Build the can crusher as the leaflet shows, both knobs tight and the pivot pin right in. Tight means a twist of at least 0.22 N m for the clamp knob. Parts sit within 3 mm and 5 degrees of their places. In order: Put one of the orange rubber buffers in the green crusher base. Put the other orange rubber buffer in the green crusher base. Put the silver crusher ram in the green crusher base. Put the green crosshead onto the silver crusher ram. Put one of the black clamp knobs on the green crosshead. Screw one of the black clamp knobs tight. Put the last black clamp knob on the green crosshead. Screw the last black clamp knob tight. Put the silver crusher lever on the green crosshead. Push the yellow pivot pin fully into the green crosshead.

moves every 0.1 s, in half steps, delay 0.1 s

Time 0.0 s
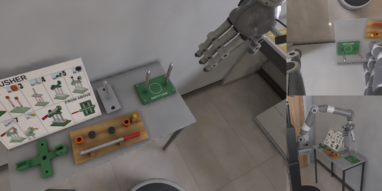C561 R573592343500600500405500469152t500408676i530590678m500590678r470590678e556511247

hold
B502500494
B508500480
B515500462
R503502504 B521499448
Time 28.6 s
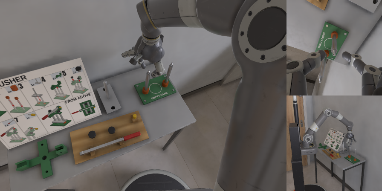C561 R514641363503600503428500570036t500468676i530625657m500528678r470620661e540521282

R460464464497512507500t500500501i500499500m500502500r500503497
R436476458501532506500t500499501i500500499m500503501
R421480462506554509500i500503497r500503497
R422488472506568511500t500499500i500503497r500506495
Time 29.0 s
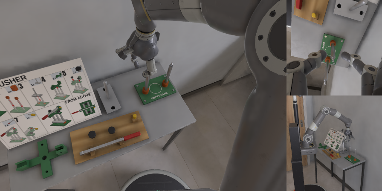C561 R503633356497600503442496582036t500469676i530620661m500528678r470618662e540517276

R428494481505572515500i500503497m500501500
R436500490503574518500r500505496
R438504492501576520500i500506495r500503497
R432506493499576520500
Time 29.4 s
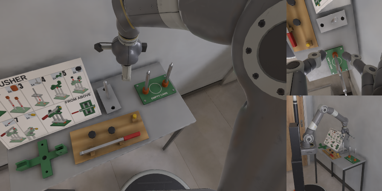C561 R487632352489599509495490599037t500468676i530618663m500529678r470623658e533514270

R426512494497572521500i500505496
R425524498499562518500i500503497
R429532500499550516500
R453534500500530510500i500501499
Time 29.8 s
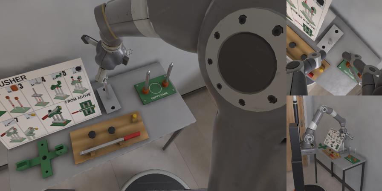C561 R471636352482597515546495589038t500468676i530624658m500529678r470625657e526515269

R484532501501512504500
R500518500
hold
hold
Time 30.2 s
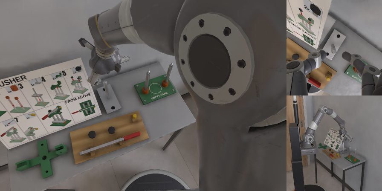C561 R466641352481597517555497583038t500468676i530625657m500529678r470625657e522517272

hold
R502516502
R502532502
R502554502
